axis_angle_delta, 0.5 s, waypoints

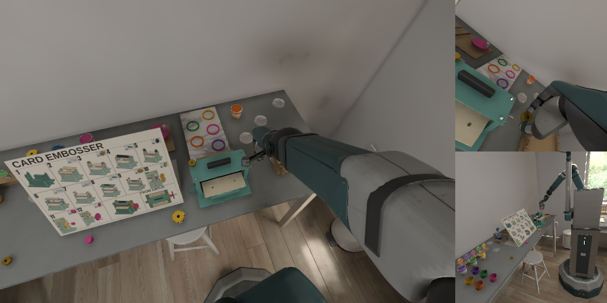R 209 512 1045, 0 0 -100, 31 95 0, 10, tips 16 28 124, 15 62 125, 6 44 63. Base. Head 64 58. Camera -30 236 1618, 23 48 -85, 90 -43 0

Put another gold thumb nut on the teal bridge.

position: -4.0 1.3 0.9; rotation: 0.03 0.08 1.00 3.9; gripper: 0.0; thumb: 0.1 1.3 -0.4; index: 0.2 -1.2 -0.4; middle: 0.0 0.0 0.1
base: 0.0 0.0 0.0
head: -0.8 0.0
